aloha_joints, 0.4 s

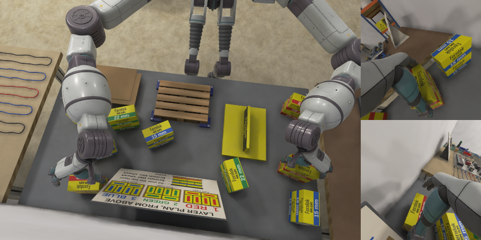R joints 128 42 -95 62 54 -87 112, 983 -501 160, 25 3 -97, 8 -100 0, 119, tips 22 -23 147, 30 139 149, 6 139 149. L joints 111 43 -74 87 44 -109 105, 865 352 100, 1 0 -100, -32 -95 0, 119, tips 21 17 150, 30 -133 152, 6 -124 155. Torso joints 311. Camera 1074 -135 1037, -38 -2 -93, -6 100 1
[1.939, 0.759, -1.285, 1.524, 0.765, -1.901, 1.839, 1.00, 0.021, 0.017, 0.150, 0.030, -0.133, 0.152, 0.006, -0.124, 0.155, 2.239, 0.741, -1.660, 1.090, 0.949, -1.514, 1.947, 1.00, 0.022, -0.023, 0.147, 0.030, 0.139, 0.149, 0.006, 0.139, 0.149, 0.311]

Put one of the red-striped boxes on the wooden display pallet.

[1.944, 0.760, -1.289, 1.528, 0.769, -1.900, 1.839, 0.85, 0.022, -0.014, 0.154, 0.029, -0.111, 0.157, 0.006, -0.112, 0.155, 2.239, 0.741, -1.660, 1.089, 0.950, -1.514, 1.947, 1.00, 0.021, -0.023, 0.147, 0.030, 0.139, 0.149, 0.006, 0.139, 0.149, 0.311]
